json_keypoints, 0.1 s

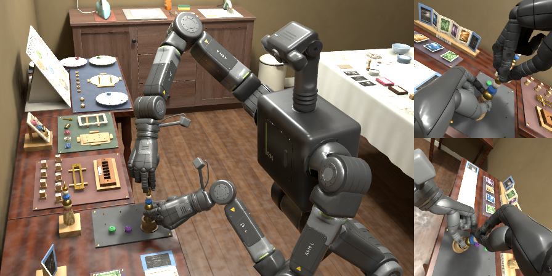R 447 -78 952, 0 0 -100, 42 91 0, 0, tips 14 42 124, 23 43 123, 6 52 125, -10 43 56, -22 42 51. L 447 -75 874, 47 -73 -50, -84 -54 0, 8, tips 15 -31 124, 15 -64 125, 6 -45 62, -10 -43 56, -22 -42 51. Base. Camera 713 970 1708, -33 -81 -48, -93 36 4
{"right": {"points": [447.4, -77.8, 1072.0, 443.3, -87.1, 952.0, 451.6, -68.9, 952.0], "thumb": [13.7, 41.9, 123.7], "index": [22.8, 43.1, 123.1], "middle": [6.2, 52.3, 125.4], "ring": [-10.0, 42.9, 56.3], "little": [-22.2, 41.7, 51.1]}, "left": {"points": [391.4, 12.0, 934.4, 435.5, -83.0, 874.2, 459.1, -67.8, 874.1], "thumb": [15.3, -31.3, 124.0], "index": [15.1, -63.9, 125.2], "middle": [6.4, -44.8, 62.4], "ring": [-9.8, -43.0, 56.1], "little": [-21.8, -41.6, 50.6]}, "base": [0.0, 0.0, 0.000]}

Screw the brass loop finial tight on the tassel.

{"right": {"points": [447.7, -77.9, 1072.0, 444.8, -87.5, 952.0, 450.7, -68.4, 952.0], "thumb": [14.2, 38.9, 123.7], "index": [23.3, 47.6, 123.7], "middle": [6.7, 55.3, 125.4], "ring": [-10.0, 41.8, 57.4], "little": [-22.1, 41.7, 52.3]}, "left": {"points": [391.4, 11.8, 933.9, 438.9, -81.1, 873.8, 455.7, -70.2, 873.6], "thumb": [17.1, -51.5, 117.0], "index": [18.5, -42.7, 117.3], "middle": [6.3, -44.9, 62.3], "ring": [-10.1, -42.4, 56.0], "little": [-21.2, -41.2, 50.9]}, "base": [-0.2, 0.0, 0.000]}
